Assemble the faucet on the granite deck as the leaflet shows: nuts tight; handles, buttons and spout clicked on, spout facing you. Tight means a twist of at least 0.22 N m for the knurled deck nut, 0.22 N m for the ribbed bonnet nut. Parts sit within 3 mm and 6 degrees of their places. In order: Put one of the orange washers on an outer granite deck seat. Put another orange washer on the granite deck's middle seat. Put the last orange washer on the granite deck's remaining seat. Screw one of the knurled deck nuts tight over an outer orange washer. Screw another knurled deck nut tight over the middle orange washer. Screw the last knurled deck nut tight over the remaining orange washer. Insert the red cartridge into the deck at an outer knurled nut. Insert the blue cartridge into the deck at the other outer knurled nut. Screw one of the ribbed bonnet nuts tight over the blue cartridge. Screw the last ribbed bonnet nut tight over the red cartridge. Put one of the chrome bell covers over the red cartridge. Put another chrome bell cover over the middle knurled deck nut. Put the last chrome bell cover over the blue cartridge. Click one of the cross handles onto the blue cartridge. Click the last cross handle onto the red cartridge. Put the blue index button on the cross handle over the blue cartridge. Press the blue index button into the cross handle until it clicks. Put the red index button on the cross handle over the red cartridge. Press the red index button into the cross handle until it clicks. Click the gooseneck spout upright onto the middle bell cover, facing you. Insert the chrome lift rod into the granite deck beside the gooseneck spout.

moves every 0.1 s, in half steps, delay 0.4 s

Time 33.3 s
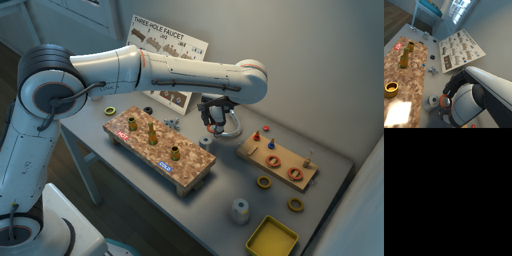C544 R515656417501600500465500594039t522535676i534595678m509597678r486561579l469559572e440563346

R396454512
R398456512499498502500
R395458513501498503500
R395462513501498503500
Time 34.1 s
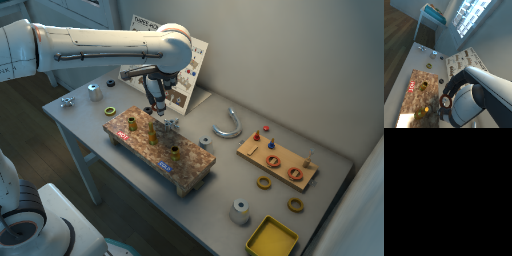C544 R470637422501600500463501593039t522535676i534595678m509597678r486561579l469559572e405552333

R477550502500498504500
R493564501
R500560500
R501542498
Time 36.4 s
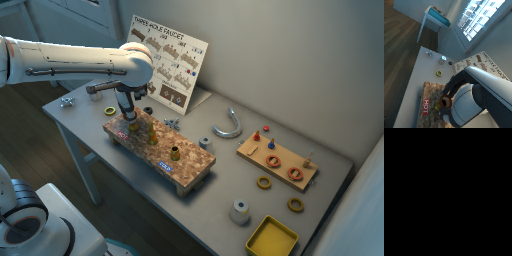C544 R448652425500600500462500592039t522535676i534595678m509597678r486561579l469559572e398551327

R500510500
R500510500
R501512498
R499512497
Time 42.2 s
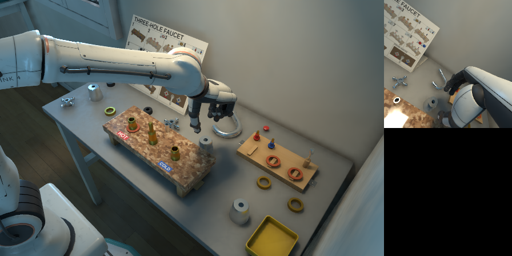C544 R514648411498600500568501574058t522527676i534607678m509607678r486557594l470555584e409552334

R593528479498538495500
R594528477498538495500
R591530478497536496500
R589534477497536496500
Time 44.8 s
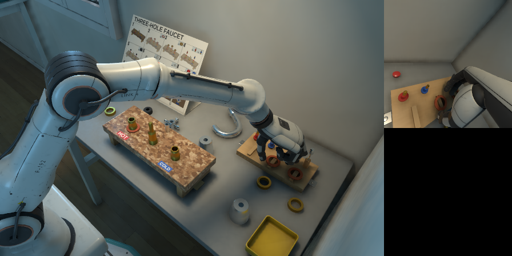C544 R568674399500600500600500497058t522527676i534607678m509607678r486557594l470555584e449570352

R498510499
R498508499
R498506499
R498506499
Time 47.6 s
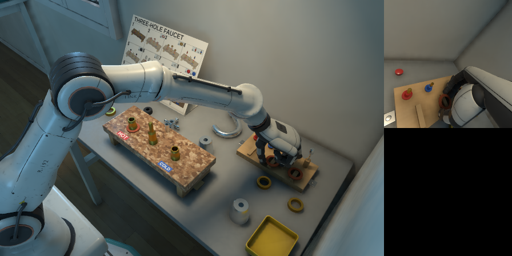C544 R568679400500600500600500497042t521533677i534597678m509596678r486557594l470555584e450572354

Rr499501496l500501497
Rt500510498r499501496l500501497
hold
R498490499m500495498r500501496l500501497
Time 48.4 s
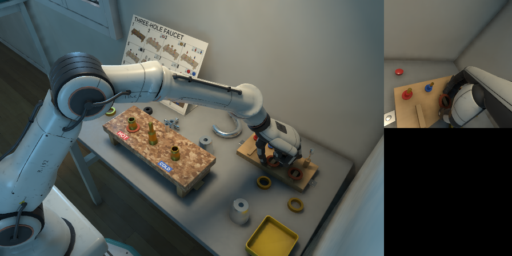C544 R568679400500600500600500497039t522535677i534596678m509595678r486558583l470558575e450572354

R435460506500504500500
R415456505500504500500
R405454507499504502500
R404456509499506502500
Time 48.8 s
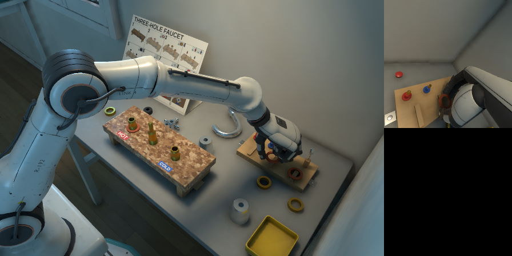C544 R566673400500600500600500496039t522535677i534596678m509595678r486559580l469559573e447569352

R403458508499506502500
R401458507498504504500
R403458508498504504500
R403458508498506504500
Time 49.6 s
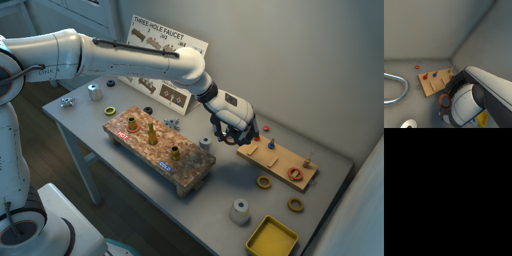C544 R528655403502600500599498489039t522535677i534596678m509595678r486560579l469560573e418554342

R403462508498504504500
R400460509500504504500
R400460509500504504500
R404466509499504506500
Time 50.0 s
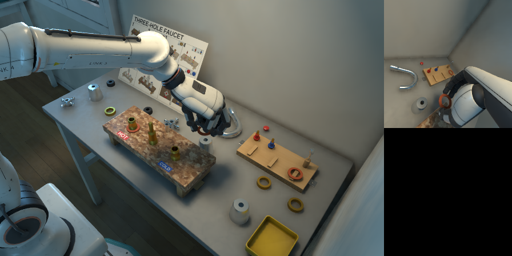C544 R507646405502600501599498484039t522535677i534596678m509595678r486560579l469560573e404552333

R410472507497504505500
R423484507497504505500
R444498506
R465518503500502504500
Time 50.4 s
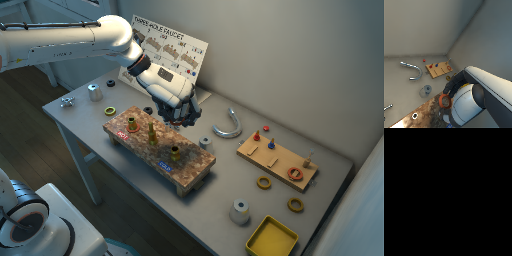C544 R488639406502600501598498481039t522535677i534596678m509595678r486560579l469560573e396552323

R486540502
R497558501
R501568498499502502500
R501562498
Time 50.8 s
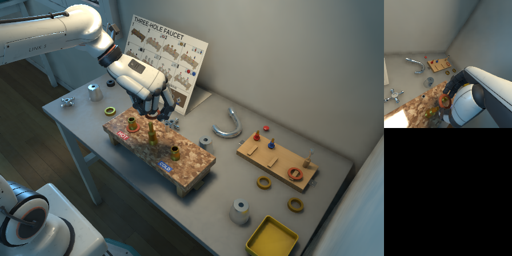C544 R469634408502600500598498478039t522535677i534596678m509595678r486560579l469560573e394552317

R500546500
R500526500
R499512497
hold
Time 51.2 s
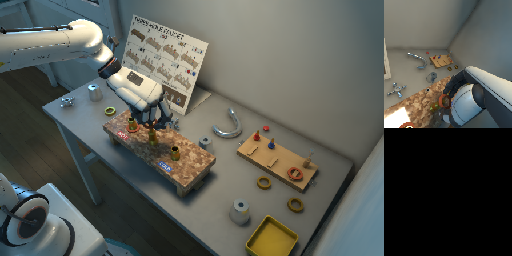C544 R467646408500600500597500477039t522535677i534596678m509595678r486560579l469560573e396552320

hold
R500500500
hold
hold
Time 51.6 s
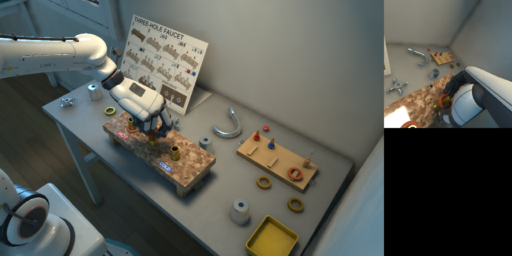C544 R467653408500600500597500476039t522535677i534596678m509595678r486560579l469560573e397552322

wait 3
R503498499
hold
R501500498
hold
hold
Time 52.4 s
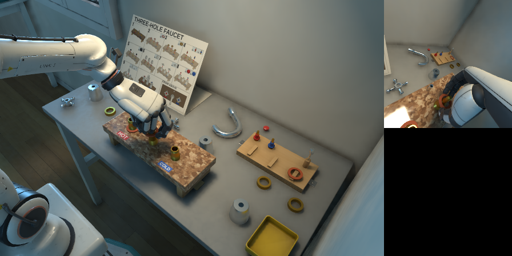C544 R467653408500600500597500476039t522535677i534596678m509595678r486560579l469560573e397552322

hold
R500502500
R500506504
R500510504
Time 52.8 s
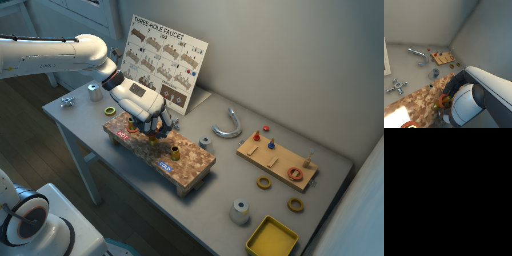C544 R467653408500600500597500476039t522535677i534596678m509595678r486560579l469560573e397552322

R499510502
R498510499
R501510498
R501512498
R501512498
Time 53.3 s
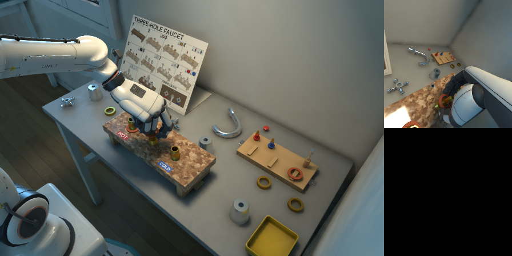C544 R467655409500600500597500476039t522535677i534596678m509595678r486560579l469560573e397551323

R501510498
R501510498
R498510499
R498510499
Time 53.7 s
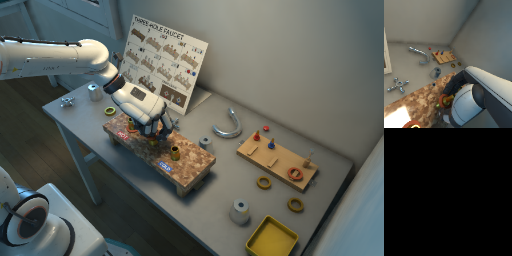C544 R467657409500600500597500476039t522535677i534596678m509595678r486560579l469560573e398551324

R501510498
R501510498
R501510498
R500510500
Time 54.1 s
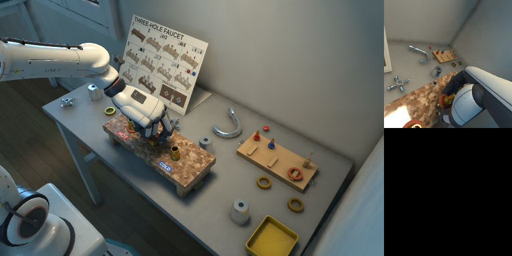C544 R467660409500600500597500476039t522535677i534596678m509595678r486560579l469560573e398551325

R500510500
R501508498
R501506498
R501504498
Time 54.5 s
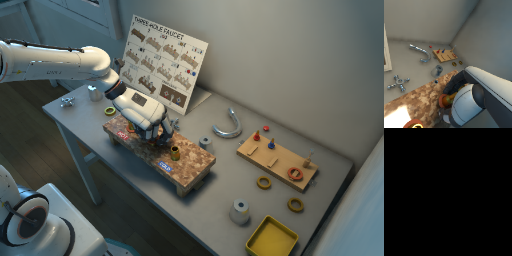C544 R467662409500600500597500476039t522535677i534596678m509595678r486560579l469560573e399551326

R501500498
hold
hold
hold
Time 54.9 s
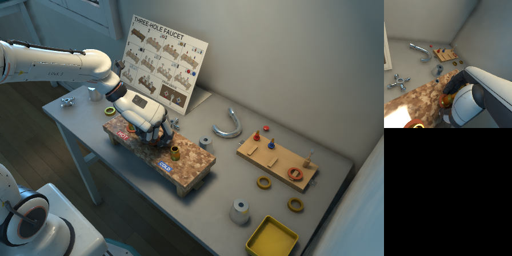C544 R467664409500600500597500476039t521535676i534596678m509595678r486560579l469560573e399551327

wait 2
R498498499t501509498i500495499m500496499r499501500
Rt500504499i500498499m500498499
Rt500499500i500501500m500501500r501500500
R501498498t500499500r501500500
Rt500499500i500502500m500502500
Rt500498500i500502500m500502500
Rt500496500i500504500m500504500
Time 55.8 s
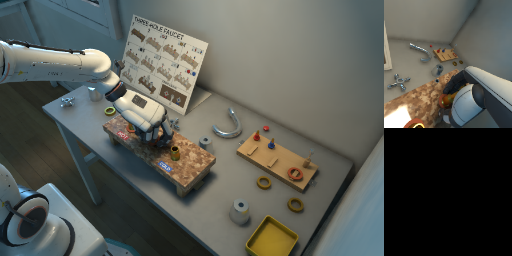C544 R467664409500600500597500476040t521534676i534596678m509595678r486561580l469560573e399551327

Ri500505500m500505500r499499502l501497504
Rt500499500i500503500r499497509l500498504
Rr500497509l500499506
R500498500r500499503l500499503
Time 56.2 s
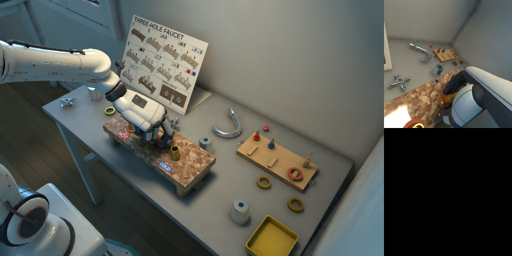C544 R467663409500600500597500476045t521532677i534599678m509598678r487561580l469560573e399551327

R500482500r500500503l500500502
R501458498t500499500i500502500m500502500r500500503l500500502
R501430498t500497500i500504500m500504500r500499504l501500502
R501408498r500500503l501500502
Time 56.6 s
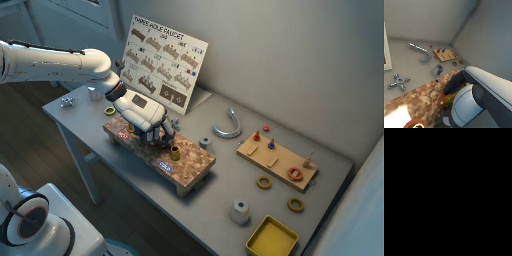C544 R467663409500600500597500476051t521530677i534603678m509603678r486557588l469558578e399551327

R505408498r500500503l501500502
R515420496499502502500l500500502
R539444493l500499502
R567466486
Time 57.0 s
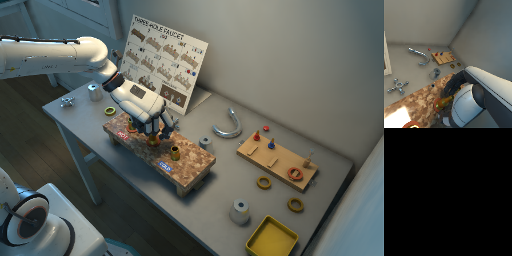C544 R467652409500600500597500476056t521528676i534606678m509605678r486557592l469557581e397551323

R589490481500502500500
R602508479l501499501
R606520479499502497500
R606528479
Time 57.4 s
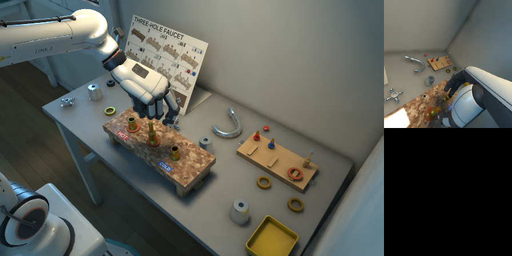C544 R473637408500600500597501476058t521527676i534607678m509606678r486557594l469556583e395552320

R606532479500502496500
R604534478500504496500
R604534478
R604536478
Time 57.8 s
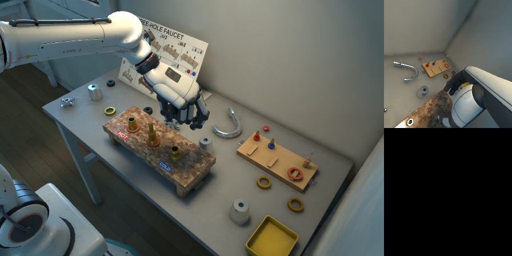C544 R495639404498600500597502474058t521527676i534607678m509606678r486557594l470555584e399551327

R604534479502502496500
R602534479
R602534479500502496500
R602534479500504496500
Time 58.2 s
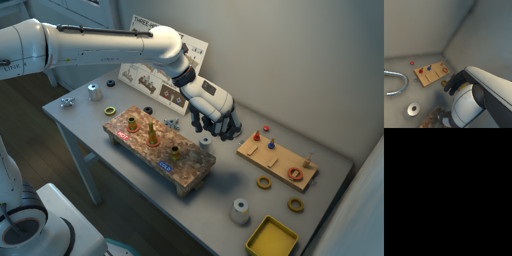C544 R518646400498600499596502473058t521527676i534607678m509606678r486557594l470555584e409552337

R602534479
R602534479
R604536479500502496500
R599536479
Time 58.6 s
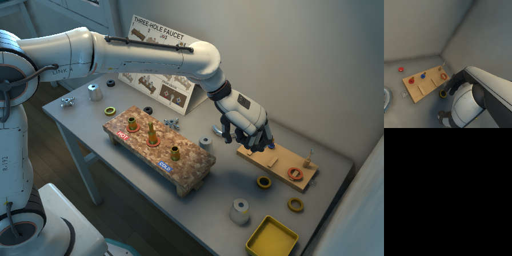C544 R540654395498600500596502472058t521527676i534607678m509606678r486557594l470555584e424556345

R596536480
R592534480500502496500
R574534485
R553532488502502496500
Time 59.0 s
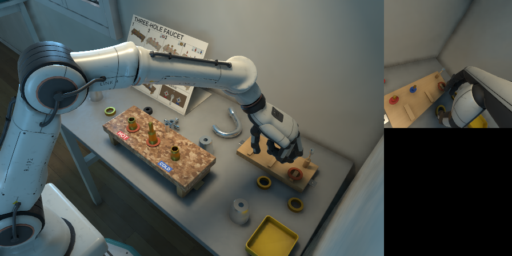C544 R563662391498600500595502470058t521527676i534607678m509606678r486557594l470555584e441565350

R527528495
R510526498
R499520502500500496500
R497510501
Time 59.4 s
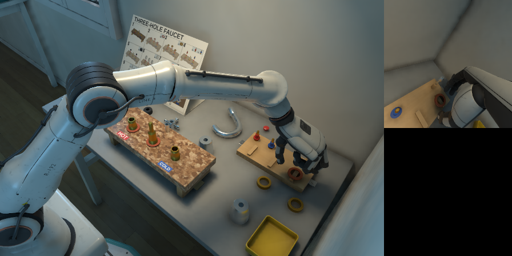C544 R581669388498600499595502469058t521527676i534607678m509607678r486557594l470555584e456576353

hold
hold
hold
hold
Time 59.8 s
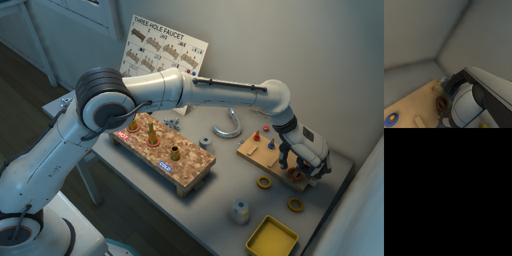C544 R583675387499600500595501469058t521527676i534607678m509607678r486557594l470555584e459580353

hold
R496498500
hold
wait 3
R496502498
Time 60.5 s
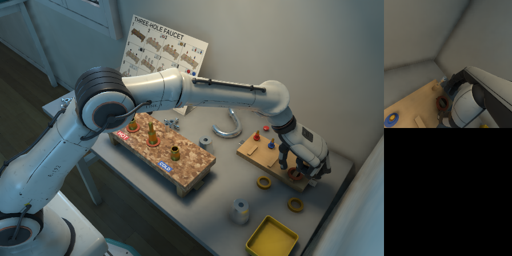C544 R583675387500600500595500469058t521527676i534607678m509607678r486557594l470555584e459579353

R495508497
R496510498
R498508499
R498508499
R498508499
R498508499
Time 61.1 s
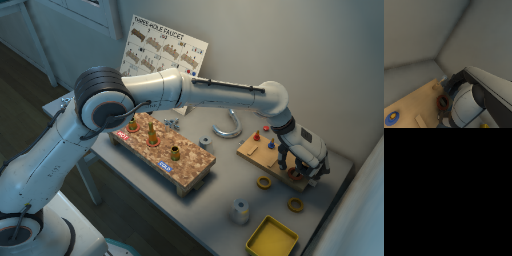C544 R583676387500600500595500469058t521527676i534607678m509607678r486557594l470555584e459579353

R498506499
R498504499
R498502499
R498504499
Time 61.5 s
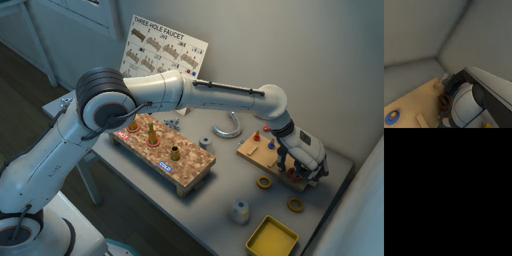C544 R583678387500600500595500469058t521527676i534607678m509607678r486557594l470555584e460580354

R498508499t500499500
R498498499
hold
hold
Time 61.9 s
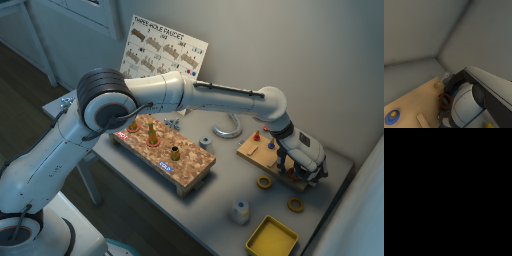C544 R583679387500600500595500469058t521527676i534606678m509606678r486557594l470555584e460580354

hold
Ri499500500
hold
Rt500504500i500496500m500496500
Rt500505500i500495500m500495500
Ri500495500m500495500
Rt500504500i500495500m500495500
Rt500504500i500495500m500495500
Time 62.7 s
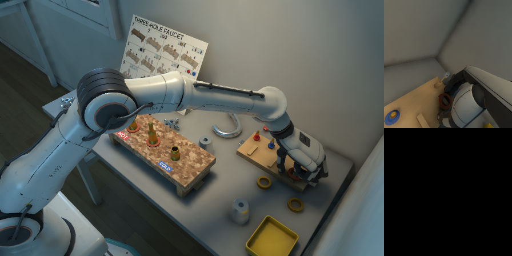C544 R583679387500600500595500469058t521526676i533606678m509606678r486557594l470555584e460580354

Rt500504500i500495500m500495500
Rt500504500i500495500m500495500
Rt500499500i500495500m500495500
Rt500504499i500499499m500499499r500500499
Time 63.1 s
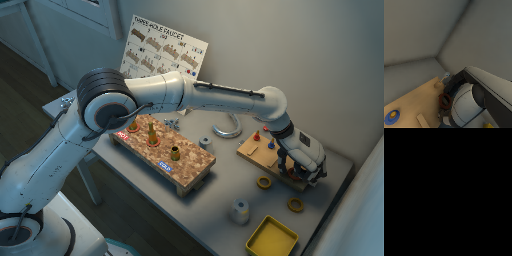C544 R583679387500600500595500469048t521531677i533601678m509600678r486557594l470555584e460580354

Rt501508498i500498499m500499499r500501496l500501497
Rt501513498i500498499m500498499r500500496l501500496
Rt501511498i499496499r500500496l501501496
Ri499495499m500495498r500500496l501501496
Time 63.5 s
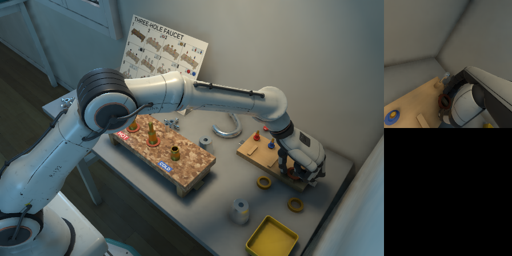C544 R583679387500600500595500469041t521532677i534595678m509595678r486557594l470555584e460580354

Rr500500496
Rr499501496l500501497
Rr499501496l500501497
hold
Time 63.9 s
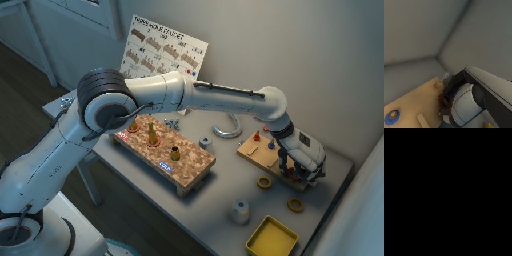C544 R583679387500600500595500469040t521535676i534596678m509596678r486557590l470556581e460580354

R498492499m500496499r500501496l500501497
R498474499
R496458500500502500500
R491452500r500502498l500501499
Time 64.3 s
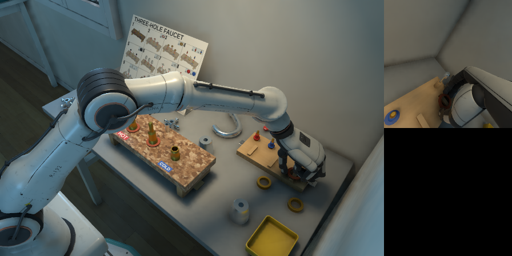C544 R583679387500600500595500469039t521535676i534596678m509595677r486558585l470558576e460580354

R478456500
R453458501500502500500
R428462505
R412464506500502500500
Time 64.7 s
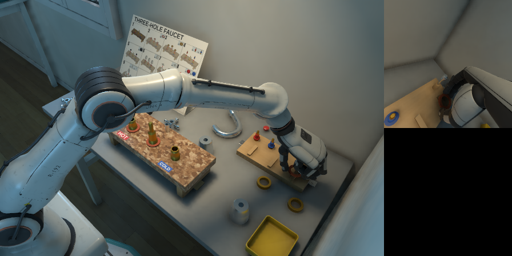C544 R583675387500600500595500468040t521535676i534596678m509596678r486558581l469559573e459579353

R402468505499504502500
R400472504
R396476507499502502500
R396476507499502502500
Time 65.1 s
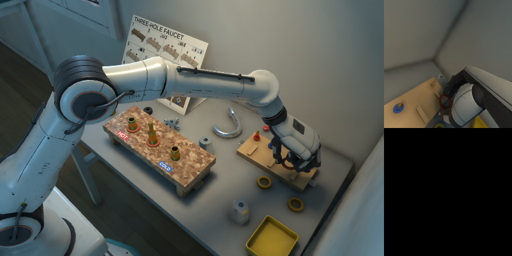C544 R573666388501600500594500467040t521535676i534596678m509596678r486560580l469560573e450571352

R397478505498504504500
R397478505
R399478506500502504500
R399478506500502504500
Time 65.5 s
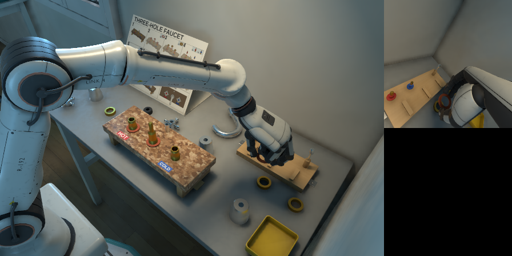C544 R552660389502600500594499465040t521535676i534596678m509596678r486560580l469560573e434560347

R397478505500502504500
R397478505498502504500
R399480506498504504500
R399482506
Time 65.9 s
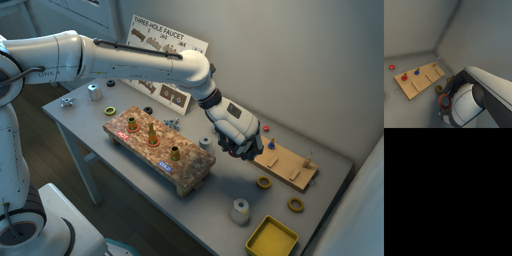C544 R530655390502600500593498463040t521535676i534596678m509596678r486560580l469560573e418554341

R404482504500502504500
R413486504500502504500
R431494504
R454506502
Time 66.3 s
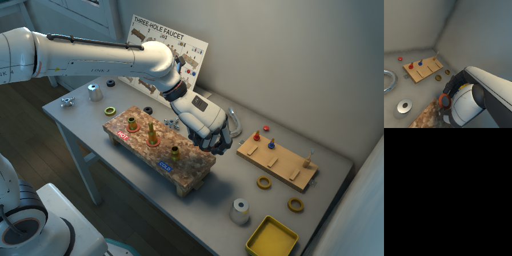C544 R508651391502600500592498461040t521535676i534596678m509596678r486560580l469560573e404552333

R475516501500502504500
R488522501
R497522501
R500514500
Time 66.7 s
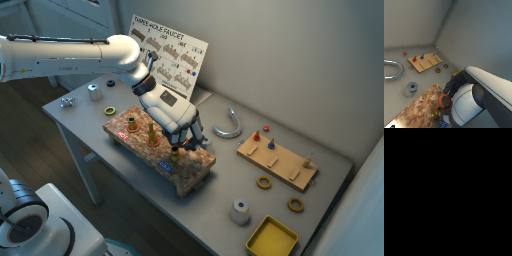C544 R490648392502600500591498460040t521535676i534596678m509596678r486560580l469560573e396551324

R500506500
hold
hold
hold
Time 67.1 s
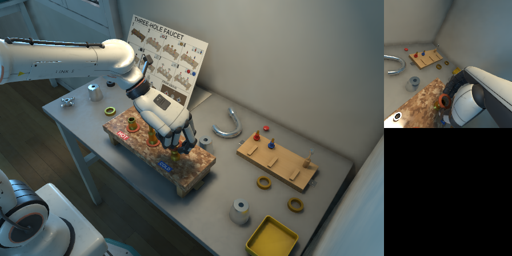C544 R486652393501600500591499459040t521535676i534596678m509596678r486560580l469560573e396551324

hold
hold
R501500498
hold
R501500498
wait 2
R501500498
R501506498
R499510497
R499510497
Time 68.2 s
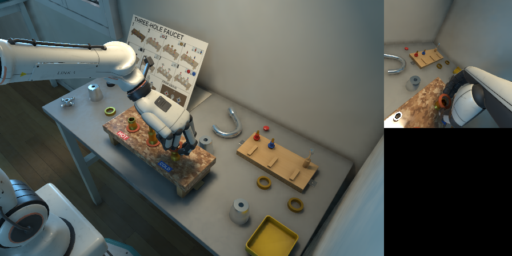C544 R487653393500600500591500459040t521535676i534596678m509596678r486560580l469560573e396551324

R500510500
R500510500
R500510500
R501510498
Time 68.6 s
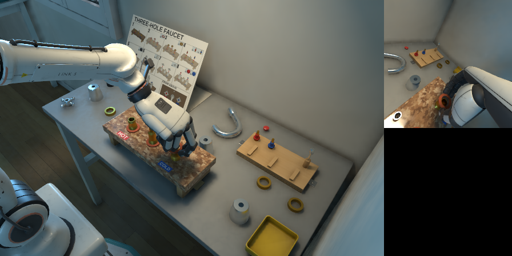C544 R487655392500600500591500459040t521535676i534596678m509596678r486560580l469560573e397551325

R501510498
R498510499
R498510499
R501512498
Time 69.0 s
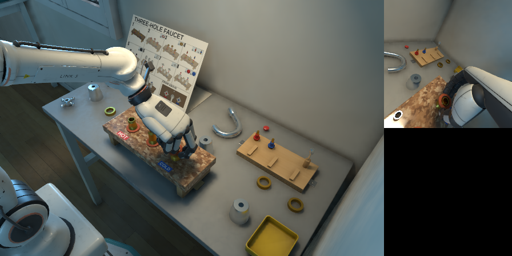C544 R487657392500600500591500459040t521535676i534596678m509596678r486560580l469560573e397551326

R501512498
R500510500
R500510500
R498510499
